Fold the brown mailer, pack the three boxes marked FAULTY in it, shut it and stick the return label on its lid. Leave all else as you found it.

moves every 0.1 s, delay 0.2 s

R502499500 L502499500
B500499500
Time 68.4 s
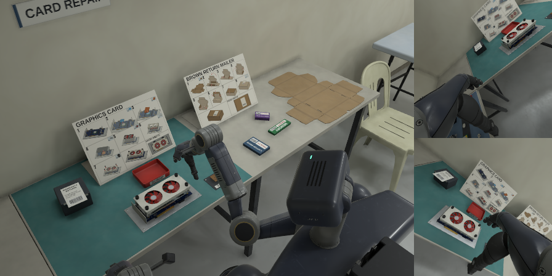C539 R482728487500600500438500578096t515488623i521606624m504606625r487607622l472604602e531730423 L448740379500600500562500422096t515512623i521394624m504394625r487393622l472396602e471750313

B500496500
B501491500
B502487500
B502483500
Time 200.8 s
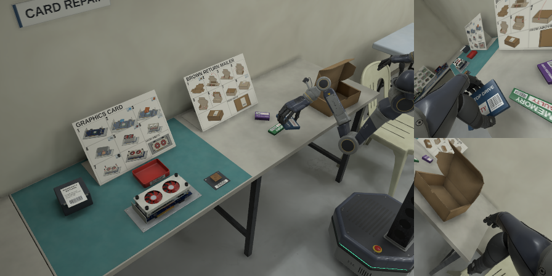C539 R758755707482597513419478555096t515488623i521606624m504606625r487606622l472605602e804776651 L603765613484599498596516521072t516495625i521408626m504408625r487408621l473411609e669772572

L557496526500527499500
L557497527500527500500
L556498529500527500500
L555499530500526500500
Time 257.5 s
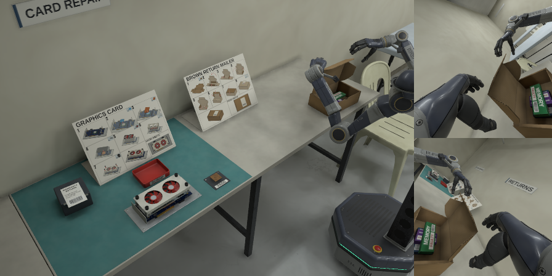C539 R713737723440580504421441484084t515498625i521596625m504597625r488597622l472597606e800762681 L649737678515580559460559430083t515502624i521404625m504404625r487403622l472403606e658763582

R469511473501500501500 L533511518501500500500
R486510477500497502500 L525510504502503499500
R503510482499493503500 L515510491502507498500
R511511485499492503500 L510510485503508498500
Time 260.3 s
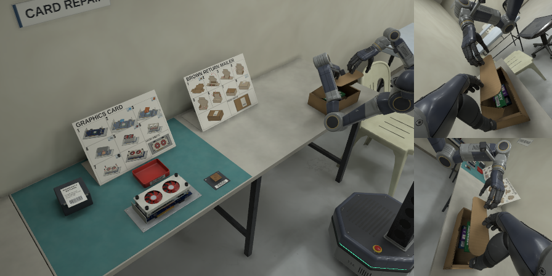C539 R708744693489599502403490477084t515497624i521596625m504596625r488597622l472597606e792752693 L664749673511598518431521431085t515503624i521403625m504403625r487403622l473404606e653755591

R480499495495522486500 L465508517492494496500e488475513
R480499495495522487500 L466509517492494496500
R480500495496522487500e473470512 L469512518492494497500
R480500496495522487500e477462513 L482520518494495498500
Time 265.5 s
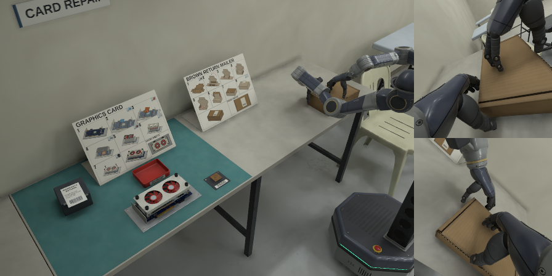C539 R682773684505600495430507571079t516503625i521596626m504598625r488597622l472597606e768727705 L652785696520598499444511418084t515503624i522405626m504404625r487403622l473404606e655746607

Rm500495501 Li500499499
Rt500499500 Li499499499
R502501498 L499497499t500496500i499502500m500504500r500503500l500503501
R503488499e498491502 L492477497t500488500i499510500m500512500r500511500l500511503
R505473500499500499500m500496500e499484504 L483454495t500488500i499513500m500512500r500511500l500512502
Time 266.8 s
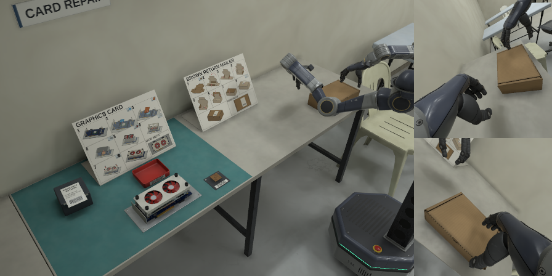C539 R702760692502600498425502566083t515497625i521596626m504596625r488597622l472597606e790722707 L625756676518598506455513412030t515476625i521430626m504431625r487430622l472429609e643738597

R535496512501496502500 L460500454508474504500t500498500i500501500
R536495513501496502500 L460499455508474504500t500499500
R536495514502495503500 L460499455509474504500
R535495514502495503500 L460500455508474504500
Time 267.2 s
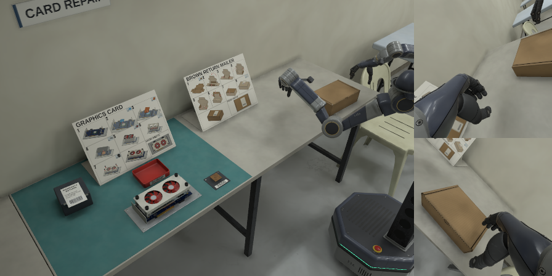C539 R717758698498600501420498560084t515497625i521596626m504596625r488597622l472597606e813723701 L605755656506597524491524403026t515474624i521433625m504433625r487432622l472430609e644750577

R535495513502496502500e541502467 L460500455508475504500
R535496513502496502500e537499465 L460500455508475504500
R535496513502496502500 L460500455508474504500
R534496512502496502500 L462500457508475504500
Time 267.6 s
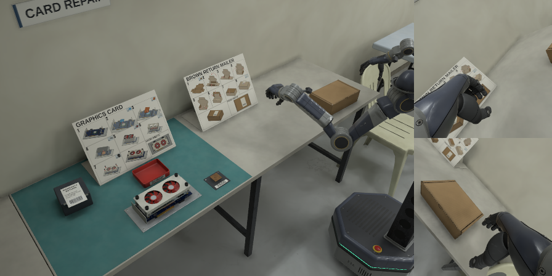C539 R735756705493600504416492553084t515497625i521596626m504596625r488597622l472597606e837725683 L584755634486592537531539413026t515474624i521433625m504433625r487432622l472430609e653761564

R522497507501497502500 L477500473505484502500
R508499503 L493500491502495501500
hold
hold
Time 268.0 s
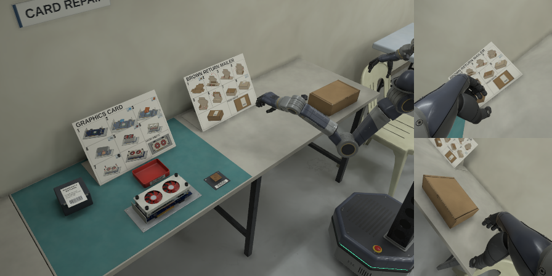C539 R744755708490599505414489549084t515497625i521596626m504596625r488597622l472597606e845726672 L573755622474588539550547427026t515474624i521433625m504433625r487432622l472430609e657765562

hold
R501499498
R501499498 L502499499
R501499498 L502499500
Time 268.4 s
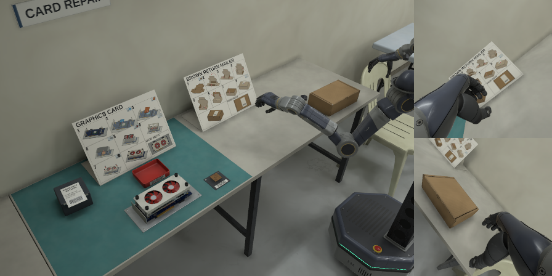C539 R744755709491599505414489549084t515497625i521596626m504596625r488597622l472597606e845726672 L573755622474588539549547427026t515474624i521433625m504433625r487432622l472430609e657765562

hold
R501500499 L501499500
hold
hold
B500501500
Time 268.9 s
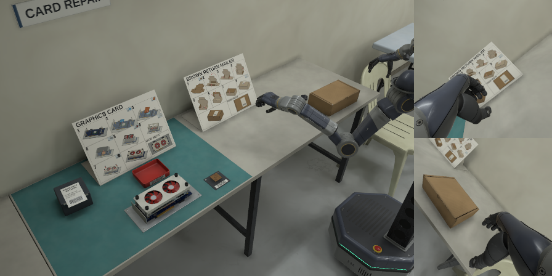C539 R744755708491599505414489549084t515497625i521596626m504596625r488597622l472597606e845726672 L573755622474588539549547427026t515474624i521433625m504433625r487432622l472430609e657765562

B500504500
B500509500
B501514500
B501519500
B501523500
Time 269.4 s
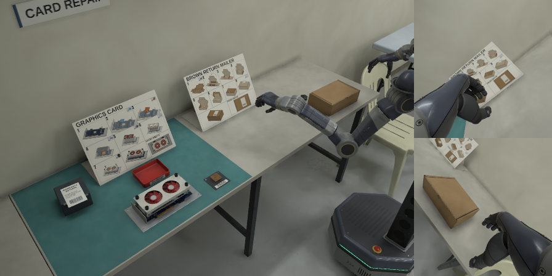C539 R743755707490599505414489549084t515497625i521596626m504596625r488597622l472597606e842726670 L571754621473588539549547427026t515474624i521433625m504433625r487432622l472430609e655765559

B501527500
B502532500
B502537500
B502541500
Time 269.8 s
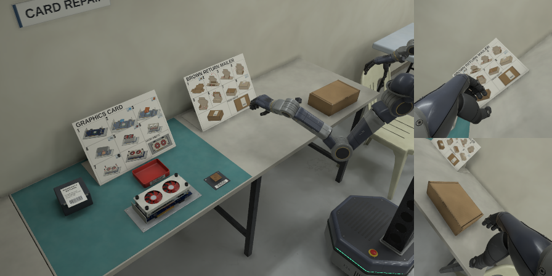C539 R735755701490599505414489549084t515497625i521596626m504596625r488597622l472597606e836726665 L564755615474588539549547427026t515474624i521433625m504433625r487432622l472430609e648765554

B502544500
B502548500
B502552500
B502555500
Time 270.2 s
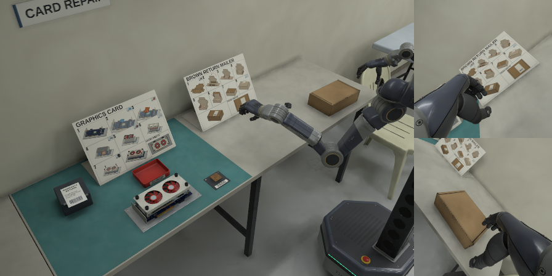C539 R721755690491599505414489549084t515497625i521596626m504596625r488597622l472597606e821726654 L549755604474588539549547427026t515474624i521433625m504433625r487432622l472430609e634765543

B503558501
B503561501
B503563500
B503565500
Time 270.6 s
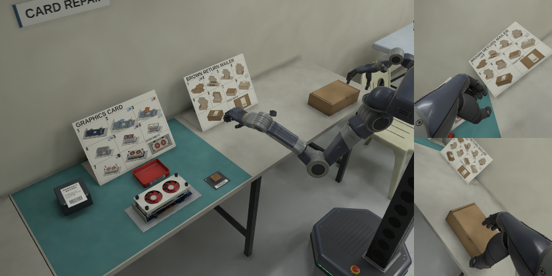C539 R701755675490599505414489549084t515497625i521596626m504596625r488597622l472597606e802726639 L530755589474588539549547427026t515474624i521433625m504433625r487432622l472430609e614765528

R501499499 B503567500
B503569500
B503570500
B503571500
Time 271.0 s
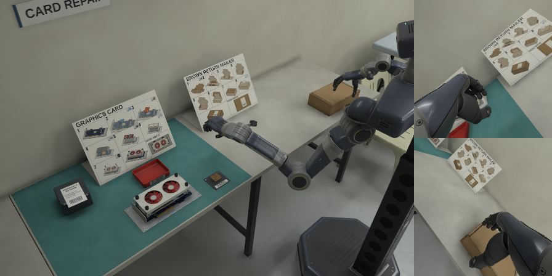C539 R675755654491599505414489549084t515497625i521596626m504596625r488597622l472597606e772726616 L504755569474588539549547427026t515474624i521433625m504433625r487432622l472430609e585765505

B503572500
B503572500
B504572500
B504571500
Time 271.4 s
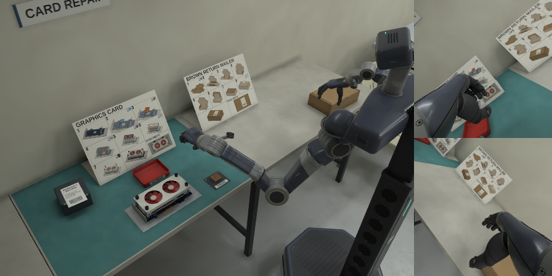C539 R650755635491599505414489549084t515497625i521596626m504596625r488597622l472597606e747726596 L478755549474588539549547427026t515474624i521433625m504433625r487432622l472430609e560765485

B503570501
B503570501
B503569500
B503567500
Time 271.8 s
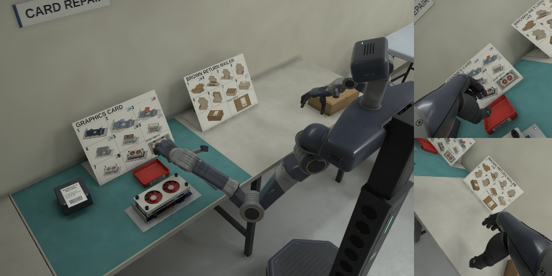C539 R627755617491599505414489549084t515497625i521596626m504596625r488597622l472597606e728726582 L456755531474588539549547427026t515474624i521433625m504433625r487432622l472430609e541765471

B503565500
B503562500
B503560500
B502557500
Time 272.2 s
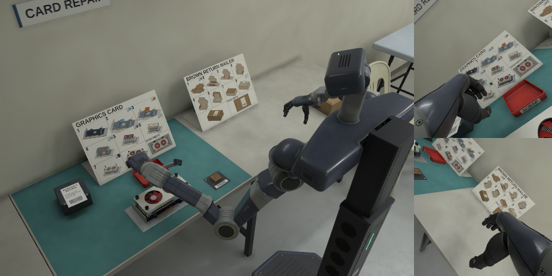C539 R603755598491599505414489549084t515497625i521596626m504596625r488597622l472597606e704726563 L432755512474588539549547427026t515474624i521433625m504433625r487432622l472430609e517765452

B502554500
B502551500
B502547500
B502543500
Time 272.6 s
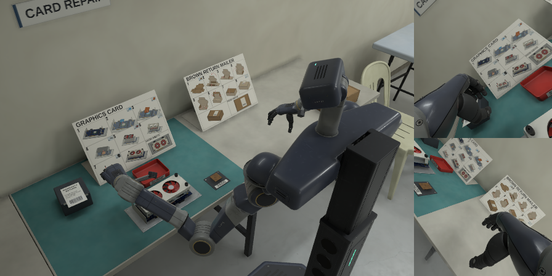C539 R583755583491599505414489549084t515497625i521596626m504596625r488597622l472597606e684726547 L412755496474588539549547427026t515474624i521433625m504433625r487432622l472430609e496765436

B502539500
B502535500
B502531500
B501527500
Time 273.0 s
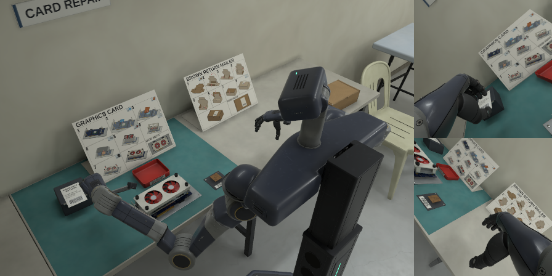C539 R566755569491599505414489549084t515497625i521596626m504596625r488597622l472597606e665726532 L394755483474588539549547427026t515474624i521433625m504433625r487432622l472430609e478765422

B501522500
R502500500500500500500 B501517500
B501512500
B500508500
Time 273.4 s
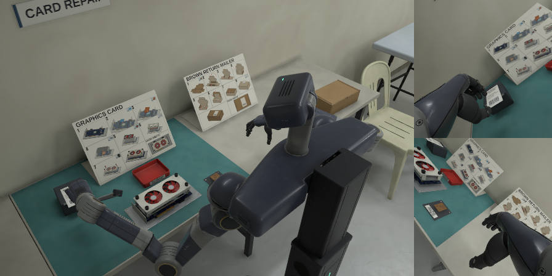C539 R557755563491599505414489549084t515497625i521596626m504596625r488597622l472597606e658726527 L386755477474588539549547427026t515474624i521433625m504433625r487432622l472430609e471765416

hold
hold
hold
hold
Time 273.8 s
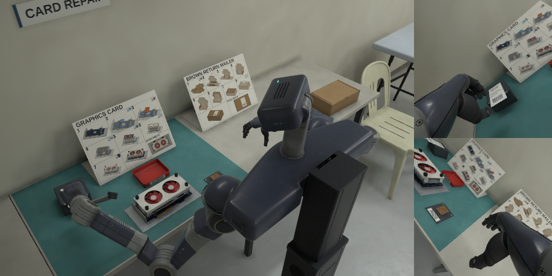C539 R554755560491599505414489549084t515497625i521596626m504596625r488597622l472597606e655726525 L383755474474588539549547427026t515474624i521433625m504433625r487432622l472430609e468765414

hold
hold
L497515505508500505500
L494530511515501510500
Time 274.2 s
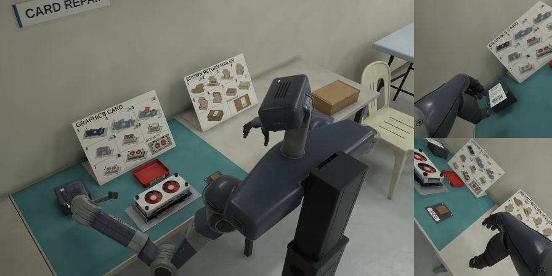C539 R555755561491599505414489549084t515497625i521596626m504596625r488597622l472597606e655726525 L384755475474588539549547427026t515474624i521433625m504433625r487432622l472430609e468765414

L492536513517500512500
L492535513518500512500
L492536513518500512500
L491534513516499511500
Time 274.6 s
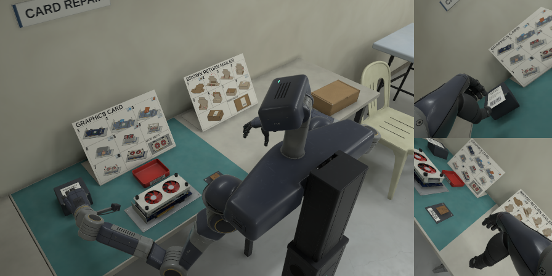C539 R555755561491599505414489549084t515497625i521596626m504596625r488597622l472597606e655726525 L380767480463573557540568439026t515474624i521433625m504433625r487432622l472430609e479772418

L491521512510499507500
L491506512
L491499513
L492499512
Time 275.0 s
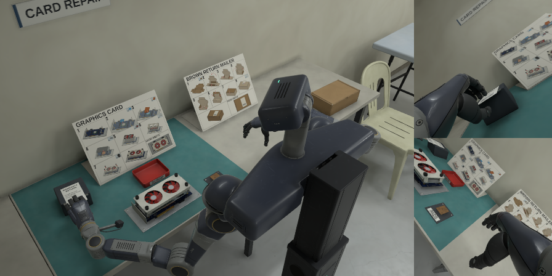C539 R555755561491599505414489549084t515497625i521596626m504596625r488597622l472597606e655726525 L376778486454556569532583453026t515474624i521433625m504433625r487432622l472430609e480772422

L496499508
L499499502
hold
hold
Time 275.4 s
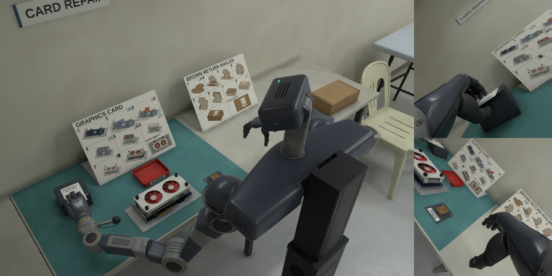C539 R555755561491599505414489549084t515497625i521596626m504596625r488597622l472597606e655726525 L373778491454556569531583454026t515474624i521433625m504433625r487432622l472430609e476770425

hold
hold
L500500499
hold
L500499499
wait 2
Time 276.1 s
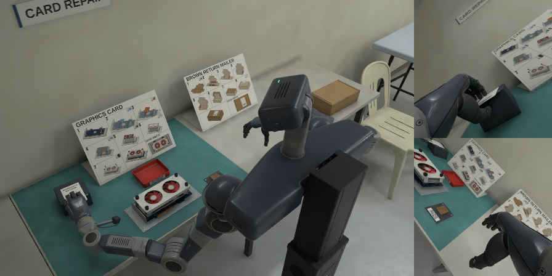C539 R555755561491599505414489549084t515497625i521596626m504596625r488597622l472597606e655726525 L372778491454556569531583454026t515474624i521433625m504433625r487432622l472430609e476770425

Lt500495500i500505500m500505500r500506500l500505500
hold
Lt500495500i500506500m500505500r500506500l501505500
Lt500496500i500506500m500505500r500506500l501506500
Lt500496500i500506500m500505500r500506500l500505500
Lt500496500i500506500m500505500r500506500l500505500
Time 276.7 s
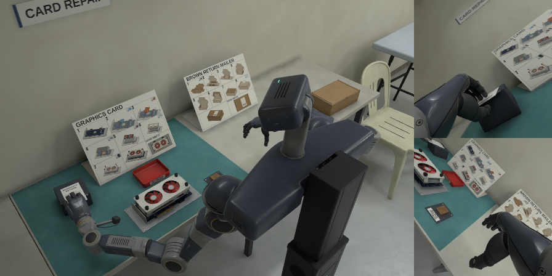C539 R555755561491599505414489549084t515497625i521596626m504596625r488597622l472597606e655726525 L372778491454556569531583454015t515469624i521439626m504439625r487439622l473436609e476770425

Lt500496500i500506500m500505500r500506500l500505500
Lt500496500i500501500m500505500r500505499l500505500
Lt500495500i500500499m500501499l500505500
Lt500499500i500504499m500502499r500504500l500506500
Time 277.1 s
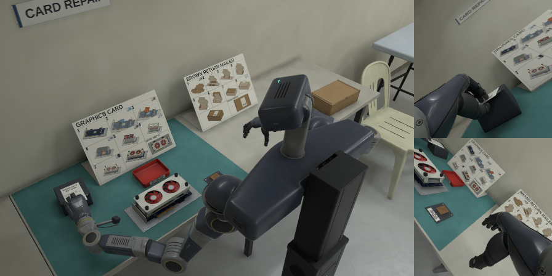C539 R555755561491599505414489549084t515497625i521596626m504596625r488597622l472597606e655726525 L372778491454556569531583454005t515464624i521444626m504444626r487446622l472442609e476770425

Lt500495498i500507498m500503498r500501500l500505500
Lt501491496i499509497m500504498r501502499
Lt501488496r501503499
Lm501504499
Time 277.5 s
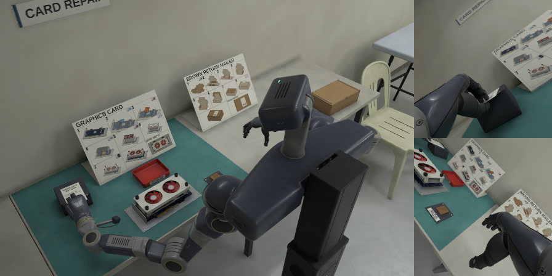C539 R555755561491599505414489549084t515497625i521596626m504596625r488597622l472597606e655726525 L373778491454556569531583454002t515463625i521446626m504445625r487448622l472449609e476770425

L501500498r500502499
L503497496r500503498
L504494493t501491497
L506492491
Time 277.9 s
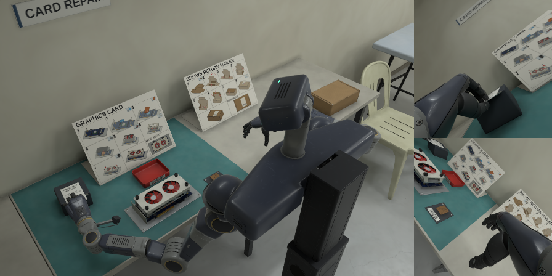C539 R555755561491599505414489549084t515497625i521596626m504596625r488597622l472597606e655726525 L373777491453556569531583454000t515460624i521446626m504446626r487448622l472450609e476770424

L507485489499499499500
L508475488497499498500
L507470490496500497500
L506469491495501496500t501494498i500506498r500499501e496498487
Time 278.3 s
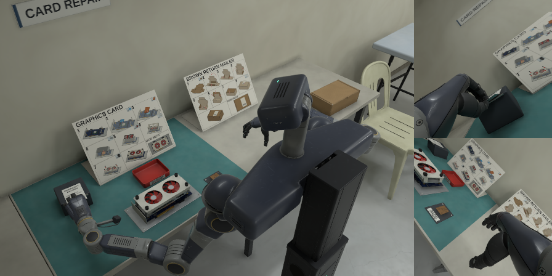C539 R555755561491599505414489549084t515497625i521596626m504596625r488597622l472597606e655726525 L374774488454557568532582453000t515459623i521448625m504447625r487450621l472450609e478771423

L506468491495500496500
L507468489495500497500
L510469487493501495500
L513470482489500492500t501492497m500503499r500501500l500501500
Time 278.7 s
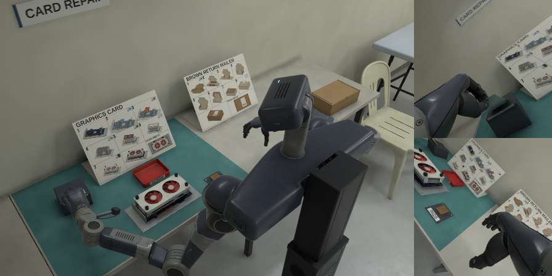C539 R555755561491599505414489549084t515497625i521596626m504596625r488597622l472597606e655726525 L378759483457565563536576446000t515459623i521448625m504447625r488450621l472450609e476771417

L521474485487500491500
L532478494488499492500
L541484507492499494500
L546493519497499497500
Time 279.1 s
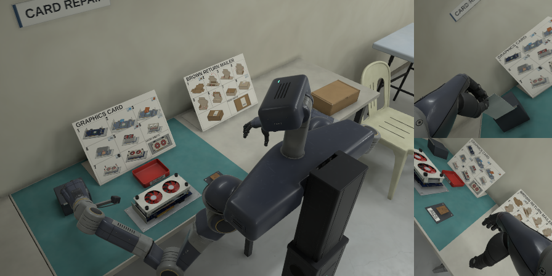C539 R555755561491599505414489549084t515497625i521596626m504596625r488597622l472597606e655726525 L386747477465579551544562435000t515459623i521448625m504448625r488451621l472451609e472768413

L548499527499499499500
L547500528500498500500
L546500528
L547500528501499500500
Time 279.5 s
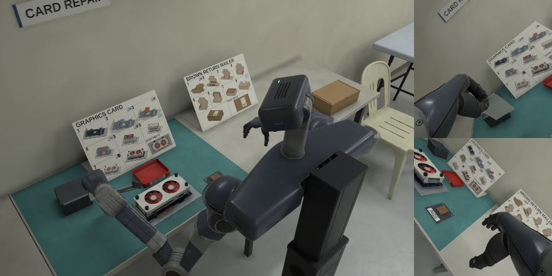C539 R555755561491599505414489549084t515497625i521596626m504596625r488597622l472597606e655726525 L406745486467583545548556433000t515459623i521448625m504448625r488451621l472451609e481773417

L547501528501499500500
L547501529500499500500
L546500528500499500500
L546500528501498500500e512503505
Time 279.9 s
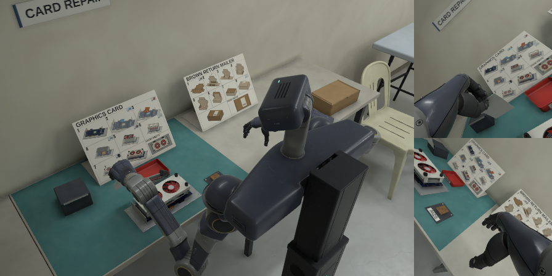C539 R555755561491599505414489549084t515497625i521596626m504596625r488597622l472597606e655726525 L427745499465582546549557435000t515459623i521448625m504448625r488451621l472451609e491777421

L546501528e508502506
L546501527500499501500e504501509
L546501527500498501500
L545500528
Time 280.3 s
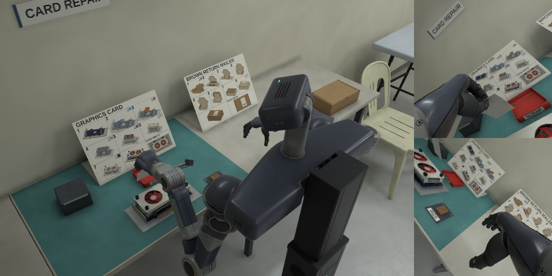C539 R555755561491599505414489549084t515497625i521596626m504596625r488597622l472597606e655726525 L448745512464582545551558436000t515459623i521448625m504448625r488451621l472451609e495778424

L545500528501499500500
L546500528501498500500
L536500521
L516500508
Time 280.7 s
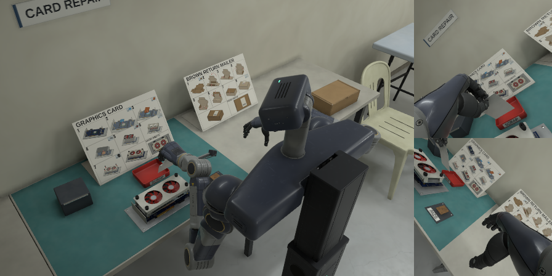C539 R555755561491599505414489549084t515497625i521596626m504596625r488597622l472597606e655726525 L466746523462581545552559438000t515459623i521448625m504448625r488451621l472451609e494777430

L502500500
hold
hold
hold
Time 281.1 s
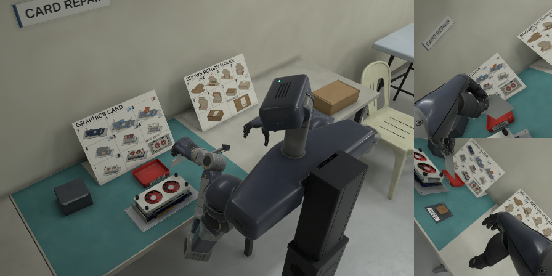C539 R555755561491599505414489549084t515497625i521596626m504596625r488597622l472597606e655726525 L475746529462581544553559438000t515459623i521448625m504448625r488451621l472451609e493775436

hold
L499500498
L499500498
hold
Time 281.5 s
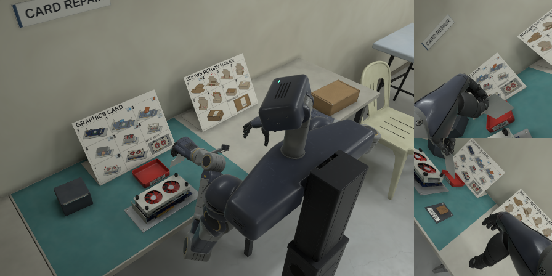C539 R555755561491599505414489549084t515497625i521596626m504596625r488597622l472597606e655726525 L475746529462581545552559438000t515459623i521448625m504448625r488451621l472451609e493776436

Lt502492497m500503498r500501500
hold
hold
B500498500
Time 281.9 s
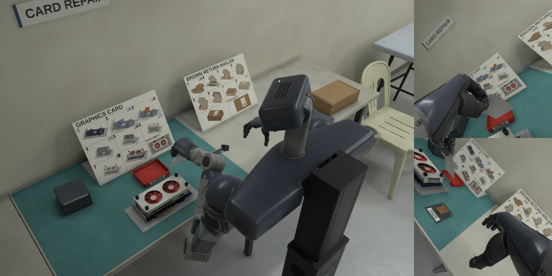C539 R555755561491599505414489549084t515497625i521596626m504596625r488597622l472597606e655726525 L475746529462581545553559438000t515459623i521448625m504448625r488451621l472451609e493776436

B500494500
B500490500
B499487499
B499483499
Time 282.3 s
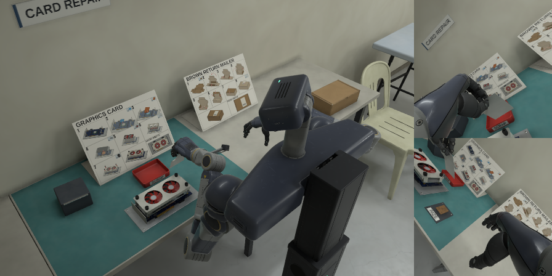C539 R555755561491599505414489549084t515497625i521596626m504596625r488597622l472597606e656726526 L475746529462581545553559438000t516459623i521448625m504448625r488452621l472451609e493776437

B499478499
B499474499
B499471499
B499468499
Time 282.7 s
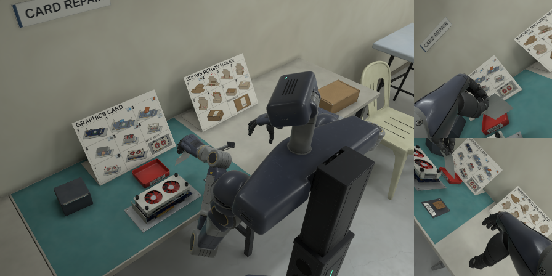C539 R562755566491599505414489549084t515497625i521596626m504596625r488597622l472597606e662726530 L482746534462581545552559438000t516459623i521448625m504448625r488452621l472451609e499776441

B499465498
B499461498
B499458498
B498455498
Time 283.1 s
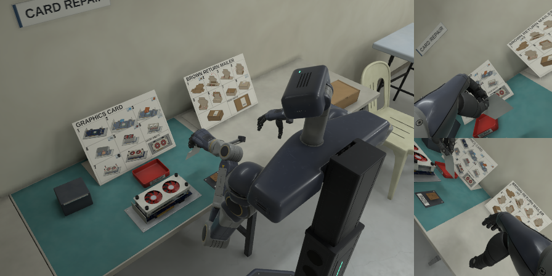C539 R574755575491599505414489550084t515497625i521596626m504596625r488597622l472597606e674726539 L493746544462581545552559438000t516459623i521448625m504448625r488452621l472451609e511776451

B498452498
B498449498
B499446498
B498444498
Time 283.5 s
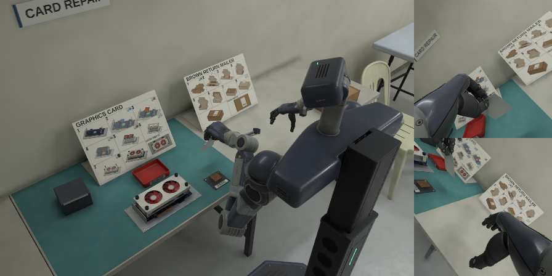C539 R593755589491599505414489550084t515497625i521596626m504596625r488597622l472597606e695726554 L512746558463581545552559438000t516459623i521448625m504448625r488452621l472451609e531776467

B498442497
B498440497
B498438497
B498437497
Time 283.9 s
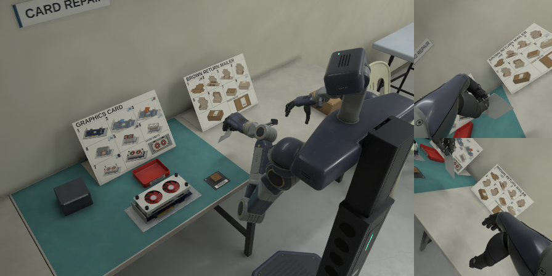C539 R614755605491599505415489551084t515497625i521596626m504596625r488597622l472597606e716726569 L533746575463581545551559437000t516459623i521448625m504448625r488452621l472451609e552776484

B498435497
B498434497
B497433497
B497433497
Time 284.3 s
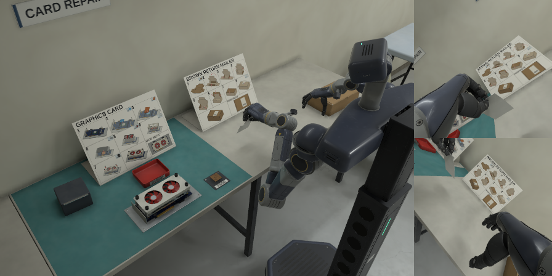C539 R638755623491599506415489552084t515497625i521596626m504596625r488597622l472597606e740726586 L557746593463581546551559437000t516459623i521448625m504448625r488452621l472451609e575776502

B498432498
B498432497
B497432497
Lm500502499r500501500 B498432497
